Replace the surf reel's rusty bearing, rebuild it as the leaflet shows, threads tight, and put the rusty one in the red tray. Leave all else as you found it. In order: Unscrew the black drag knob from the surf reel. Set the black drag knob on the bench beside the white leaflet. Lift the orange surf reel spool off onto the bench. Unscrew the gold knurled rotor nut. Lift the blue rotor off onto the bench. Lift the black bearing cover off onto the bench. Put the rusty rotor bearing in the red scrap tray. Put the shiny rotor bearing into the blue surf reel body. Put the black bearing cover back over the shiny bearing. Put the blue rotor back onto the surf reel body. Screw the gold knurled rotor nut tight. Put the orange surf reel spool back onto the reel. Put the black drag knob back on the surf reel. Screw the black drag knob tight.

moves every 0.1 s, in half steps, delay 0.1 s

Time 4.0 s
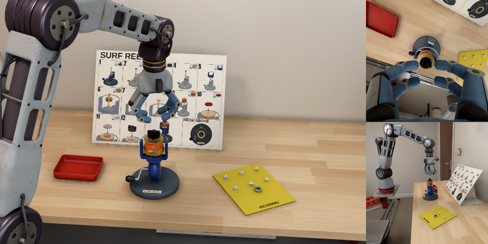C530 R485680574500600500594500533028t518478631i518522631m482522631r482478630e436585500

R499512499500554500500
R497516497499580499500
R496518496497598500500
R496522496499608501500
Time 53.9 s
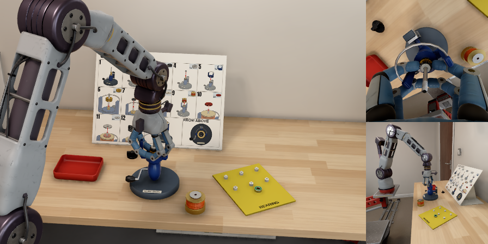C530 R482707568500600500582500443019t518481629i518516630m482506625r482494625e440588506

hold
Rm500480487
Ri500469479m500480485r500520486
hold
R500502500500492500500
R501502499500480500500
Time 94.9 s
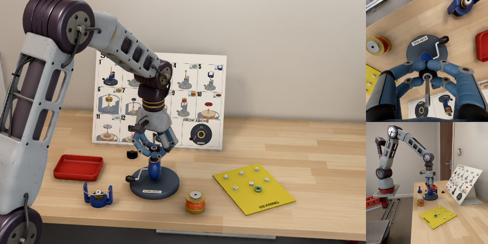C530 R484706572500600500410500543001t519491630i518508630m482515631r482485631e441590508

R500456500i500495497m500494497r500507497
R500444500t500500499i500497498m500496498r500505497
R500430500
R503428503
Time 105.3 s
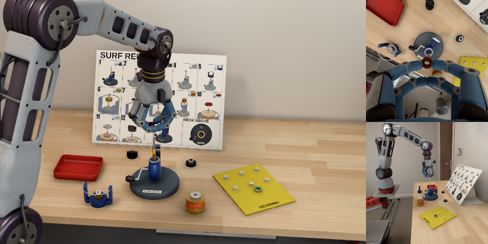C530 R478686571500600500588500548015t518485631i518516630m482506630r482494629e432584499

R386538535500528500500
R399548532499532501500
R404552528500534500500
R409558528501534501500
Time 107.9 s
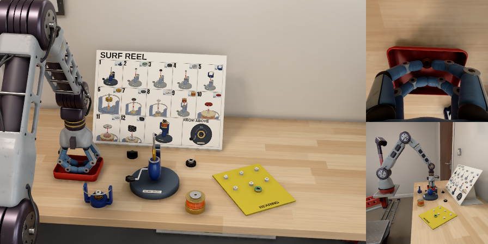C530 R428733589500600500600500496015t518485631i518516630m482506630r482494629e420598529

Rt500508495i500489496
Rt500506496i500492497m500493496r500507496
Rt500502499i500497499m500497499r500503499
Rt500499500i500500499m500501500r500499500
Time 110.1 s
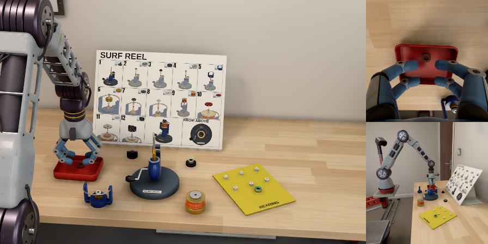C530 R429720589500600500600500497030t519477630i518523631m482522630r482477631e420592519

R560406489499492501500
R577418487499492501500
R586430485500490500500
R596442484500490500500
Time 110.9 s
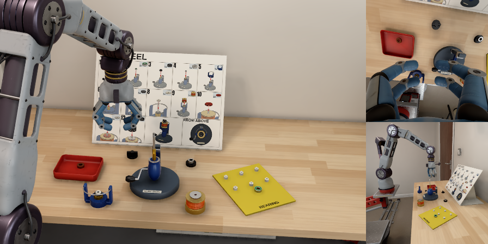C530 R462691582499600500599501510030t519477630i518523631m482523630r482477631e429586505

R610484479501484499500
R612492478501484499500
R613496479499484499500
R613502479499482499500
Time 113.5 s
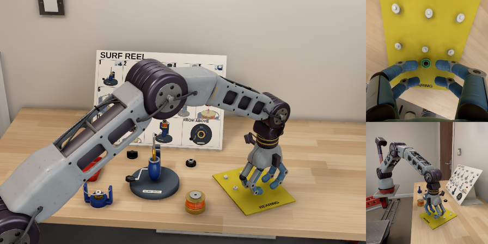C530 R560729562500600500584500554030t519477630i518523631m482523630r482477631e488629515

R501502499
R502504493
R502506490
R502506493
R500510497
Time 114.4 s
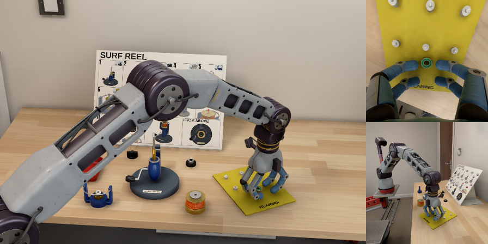C530 R561732561500600500584500554030t519477630i518523631m482523630r482477631e489630514

R500510500
R500510500
R500510500
R500500500
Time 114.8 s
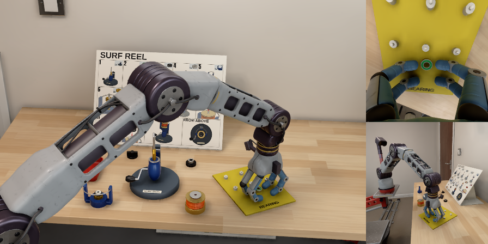C530 R561734561500600500584500554030t519477630i518523630m482522630r482477630e490630515

Rm500501501
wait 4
Rt500502500i500498500m500498500r500502500
Rt500505500i500495500m500495500r500505500
hold
Ri500495500m500495500r500505500
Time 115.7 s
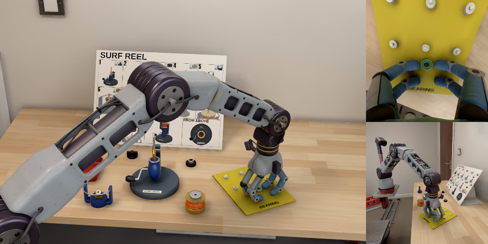C530 R561734561500600500584500554024t519480630i518520630m482520630r482480630e490630515

Rt500502500i500495500m500495500r500505500
Rt500502500i500495500m500495500r500505500
Rt500498500i500501500m500495500r500505500
Ri500501500m500495500r500505500
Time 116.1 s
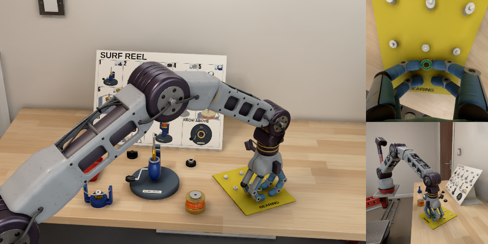C530 R561734561500600500584500554019t519482631i518517631m482514630r482486630e490630515

R500502500m500495500r500505500
Rm500495500r500505500
R500502500m500495500r500505500
Rm500495500r500505500
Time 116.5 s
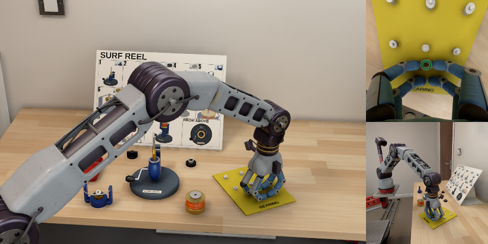C530 R561734561500600500584500554021t519480630i518517631m482509630r482491630e490630515

Rt500503500i500499500m500499500r500501500
Rt500505499i500495498m500497498r500503498
Rt500505499
Ri500495498m500497498r500503498
R500502500
Rm500497499r500503499
hold
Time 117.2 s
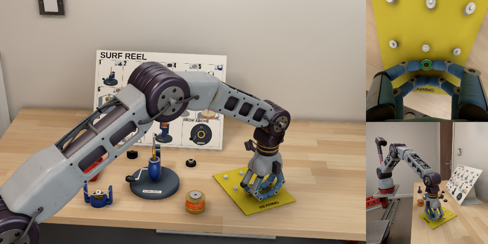C530 R561734561500600500584500554018t519483630i518516630m482507630r482494630e490630515

R500498500
R500494500
R500486500
R500472500
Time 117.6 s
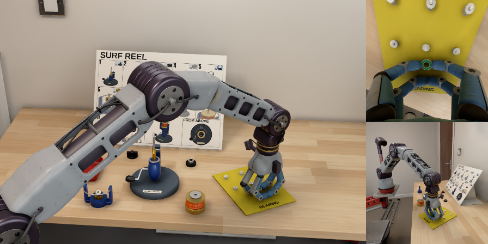C530 R561732561500600500584500554018t519483631i518516630m482506630r482494630e489630514

R496458501
R473444503
R447432507
R429430508
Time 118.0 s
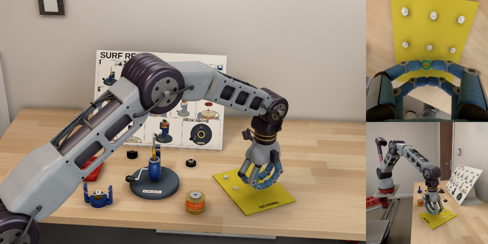C530 R555721562500600500584500554018t519483631i518516630m482506630r482494630e484621513

R420436507
R413438508
R412440507499502501500
R410444508
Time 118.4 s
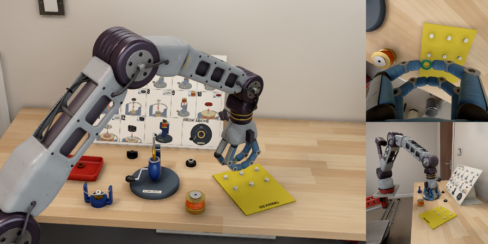C530 R539709563501600500584499554018t519483631i518516630m482506630r482494630e473609511

R410446508
R409448509
R409450509
R406452509
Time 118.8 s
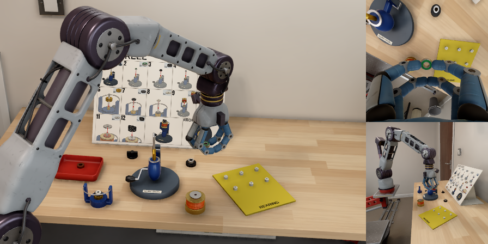C530 R517697565501600500585499553018t519483631i518516630m482506630r482494630e456595506

R406454509
R403458509
R406464509500502503500
R416478508
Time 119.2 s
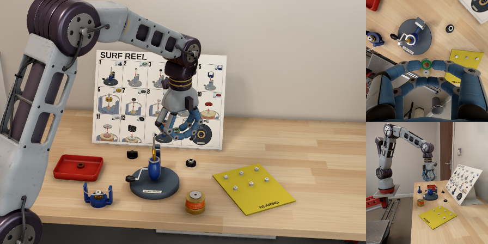C530 R497688567500600500585500553018t519483631i518516630m482506630r482494630e442587501

R430494506
R457506503
R480512502
hold
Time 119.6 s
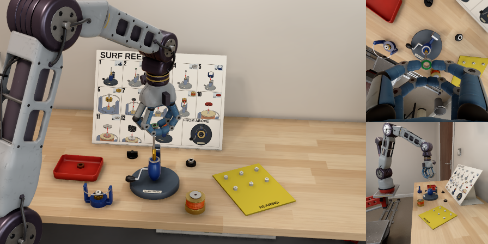C530 R487688568500600500585500552018t519483631i518516630m482506630r482494630e438585499

hold
R500500500
hold
Rt500504498i500496499
hold
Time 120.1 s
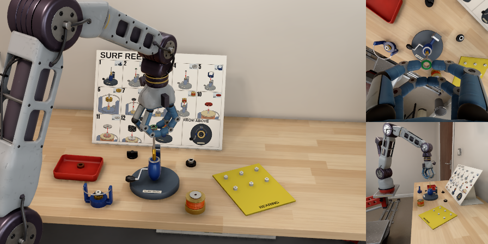C530 R487688568500600500585500552017t519483631i518516630m482506630r482494630e438585500

hold
hold
R501508499499500501500
R501518499497500506500
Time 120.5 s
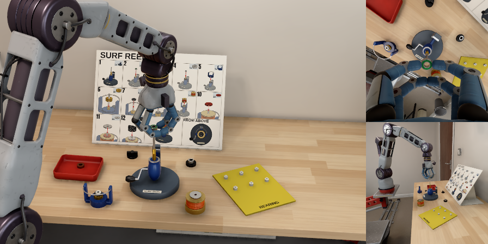C530 R487688568500600500585500552017t519484630i518517631m482506630r482494630e438585500

R501528499
R501536499
R500544500
R500548500
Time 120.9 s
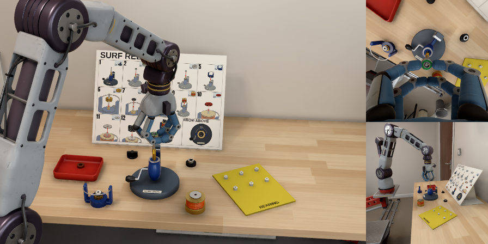C530 R487697568497600499585503552017t519484630i518517631m482506630r482494630e441587503

R500544500
R500536500
R500518500
hold
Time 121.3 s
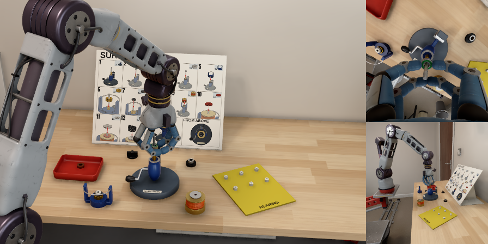C530 R487704568497600499585503552017t519484630i518517631m482506630r482494630e442589506

hold
R500502500
R500504500
R500508500
R499510499
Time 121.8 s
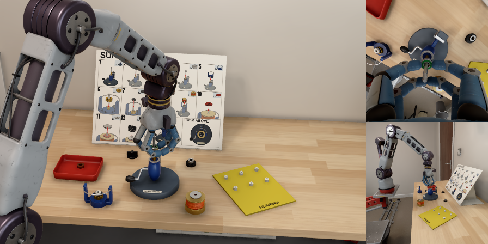C530 R487705568497600499585503552017t519484630i518517631m482506630r482494630e443589506

R499512499
R500512500
R500512500
R500512500
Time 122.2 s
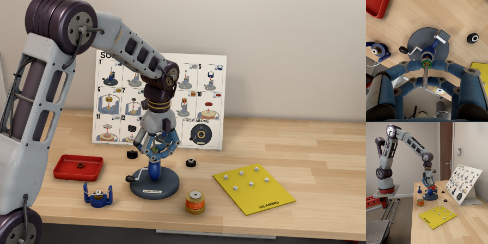C530 R487707568497600499585503553017t519484630i518517631m482506630r482494630e443590507

R500512500
R500510500
R500510500
R500512500
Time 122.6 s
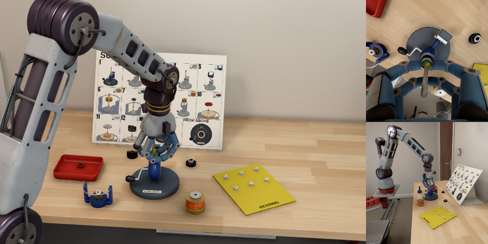C530 R487709568497600499585503553017t519484630i518517631m482506630r482494630e444591508

R500512500
R500510500
R500510500t499502500i500495498
R500512500
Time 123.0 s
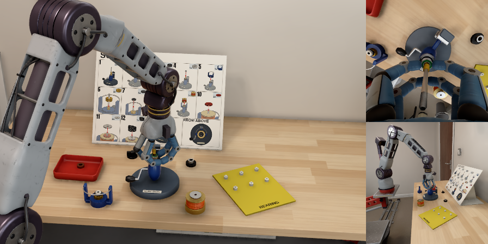C530 R487712568497600499585503553017t519483630i518517631m482506630r482494630e445592509

R500512500
R500510500
R500500500
hold
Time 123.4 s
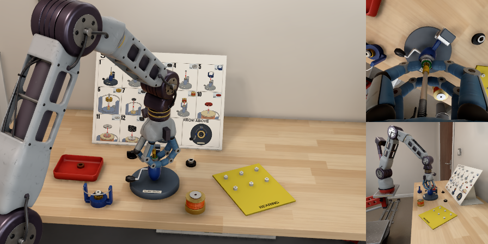C530 R487713568497600499585503553017t518483631i518516630m482506630r482494630e445592509

hold
Rt501503498
hold
hold
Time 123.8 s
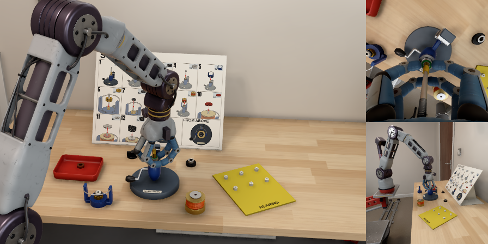C530 R487713568497600499585503553017t519483631i518516631m482506630r482494630e445592510

R501498499
hold
R500498500
hold
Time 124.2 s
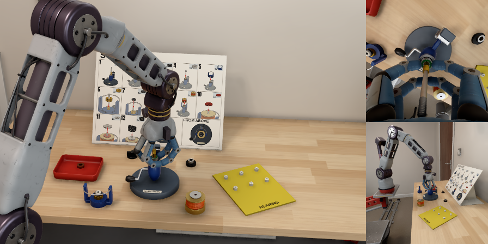C530 R487713568497600499585503553017t519483631i518516631m482506630r482494630e445592509

hold
hold
Rt500502499i500498499m500499499r500501499
Rt500501500i500499500m500499500r500501500
Rt500499500i500501500m500501500r500499500
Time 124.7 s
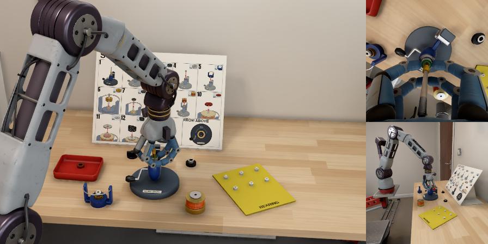C530 R487712568497600499585503553018t519483631i518517631m482507630r482493630e445592509

hold
Rt500498500i500501500m500501500r500499500
Ri500501500m500502500r500498500
Rt500495500i500505500m500505500r500495500
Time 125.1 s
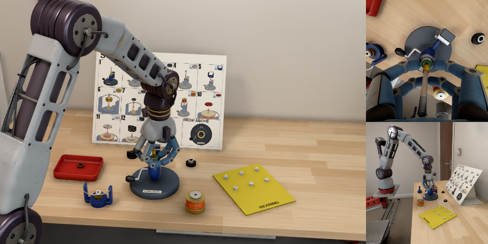C530 R487712568497600499585503553021t519481631i518518631m482508630r482492630e445592509

Rt500493500i500508500m500512500r500488500
Ri500508499m500514500r500486500
Ri500505499m500511500r500489500
Rt499501499i500501499
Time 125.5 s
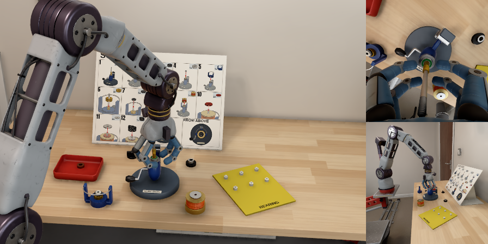C530 R487712568497600499585503553036t519474631i518526631m482521630r482479630e445592509

Ri500499500m500503500r500497500
Ri500498500
hold
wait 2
R500478500
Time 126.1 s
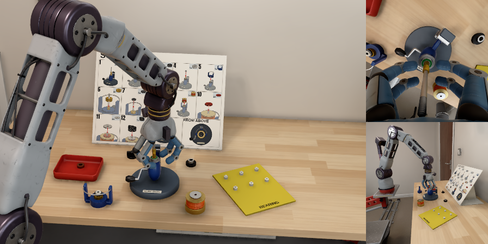C530 R487712568497600499585503553033t518476630i518525630m482524630r482476630e445592509

R500450500
R500418500
R500404500
R500404500500498500500
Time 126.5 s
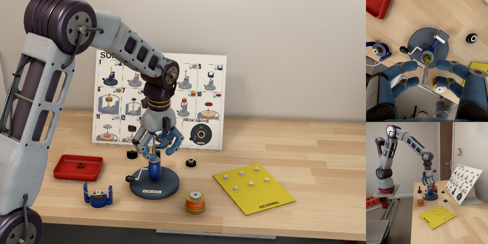C530 R487703568497600499585503552033t518476630i518524630m482524630r482476630e442589505

R505422509500494500500t500501500i500499500m500498500r500502500
R536458546500478500500m500499500r500501500
R568500584501460499500t500503500i500496499m500496499r500504499
R575538592501444499500t500501500i500499500m500499500r500501500
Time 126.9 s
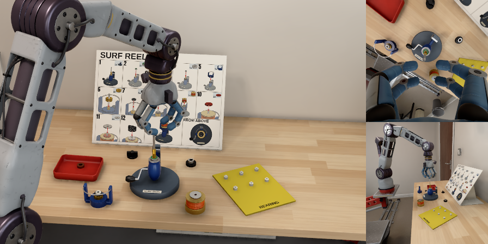C530 R492687575498600499579502562031t518477630i518524630m482523630r482477630e444590507

R564554580501436499500i500499500m500499500r500501500
R555572567501430499500t500502499i500495498m500495498r500505498
R547584558503426497500t500499500i500500501m500500501r500500501
R537596544503430497500t500502499i500496499m500496499r500504499
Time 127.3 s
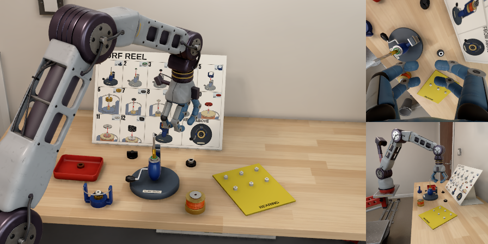C530 R505699591498600499541502591025t518479630i518520629m482519629r482481629e455604522

R529602536503440497500t500500501i500501501m500502501r500498501
R519600524503456497500i500501501
R511590515501468499500
R505564506501480499500
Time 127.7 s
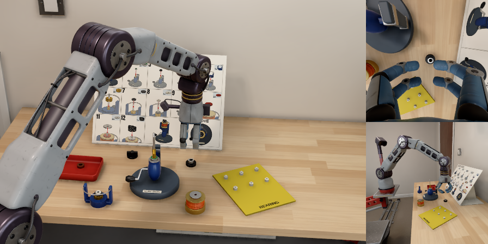C530 R511717597500600499505501600025t518479630i518520630m482520630r482480630e460614529

R501540501501490499500
R500516500
R500508500500498500500
hold
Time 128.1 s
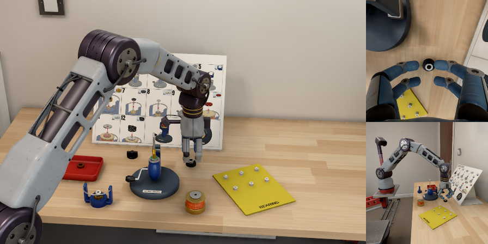C530 R511727598500600500495500600026t518479631i518521631m482521630r482479630e462618532

hold
hold
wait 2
R498522504
R500542508
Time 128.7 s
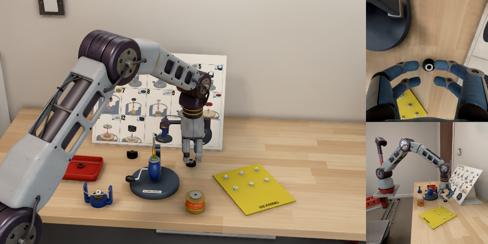C530 R511728598500600500495500600026t518479631i518521631m482521630r482479630e462619533

R500544508
R500528503
R500514500
hold
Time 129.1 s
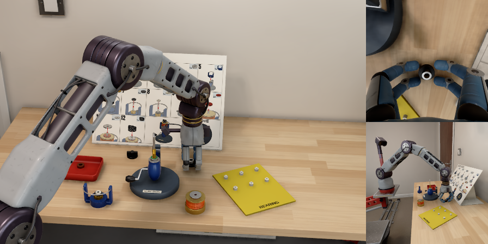C530 R511735599500600500494500600026t518479631i518521631m482521630r482479630e464623535

hold
Rt500502500i500498500m500499500r500501500
Rt500505500i500495500m500495500r500505500
hold
Rt500504500i500495500m500495500r500505500
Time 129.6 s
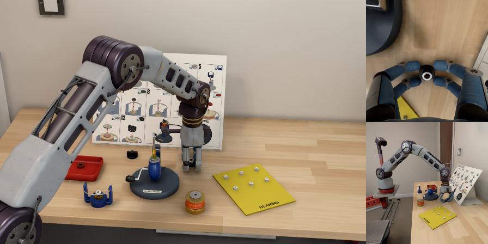C530 R511735599500600500495500600019t518483630i518517631m482518630r482482630e464623535

Rt500503500i500495500m500495500r500505500
Ri500495500m500495500r500505500
Rt500503500i500495500m500495500r500505500
Rt500503500i500495500m500495500r500505500
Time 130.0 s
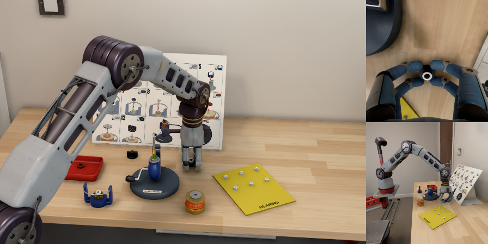C530 R511735599500600500495500600010t518486631i518512631m482512631r482487631e464623535

Rt500499500i500495500m500501500r500505500
Ri500494500r500506500
Ri500494499
Ri500493499r500507499
Ri500492498r500508498
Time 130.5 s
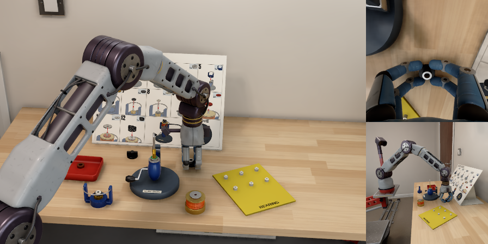C530 R511735599500600500495500600011t518485631i518512633m482514631r482488633e464623535

hold
Rt500503499i500494496m500497499r500506496
Rt500505498i500491494m500494497r500509494
Rt500505498i500490494m500493497r500510494
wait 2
R500490500
